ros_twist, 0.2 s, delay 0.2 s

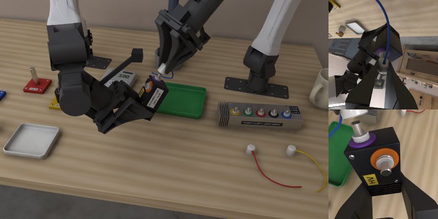R 360 26 908, -23 64 -73, 85 49 16, 50. L 315 62 1001, 56 -51 -65, 55 82 -15, 19. Camera 875 193 1385, -73 -17 -67, -24 97 2

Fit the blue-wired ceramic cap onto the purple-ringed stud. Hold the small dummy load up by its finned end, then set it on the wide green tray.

right_twist: {linear: {x: 0.000, y: 0.000, z: 0.000}, angular: {x: 0.00, y: 0.00, z: 0.00}}
right_gripper: {position: 0.040}
left_twist: {linear: {x: 0.001, y: -0.006, z: -0.011}, angular: {x: -0.01, y: 0.00, z: -0.01}}
left_gripper: {position: 0.009}
